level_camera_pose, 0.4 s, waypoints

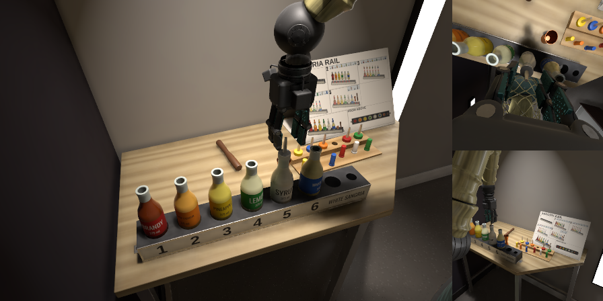R 118 358 504, -1 100 0, 96 1 27, 46. Camera 623, -4 61 79, 100 6 0
R530590376499600500596501527046

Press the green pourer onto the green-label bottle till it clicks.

R539575387499600500596501528046
